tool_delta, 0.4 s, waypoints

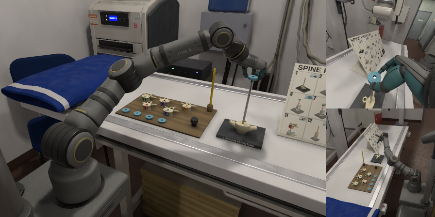R 318 258 722, 26 82 50, 88 0 -47, 20, tips 14 15 105, 12 57 105, 5 38 54. Base. Camera 515, 0 47 88, 100 -1 0

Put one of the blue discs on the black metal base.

R480500528500500500485t499506499i501495499m500500500 B500500500
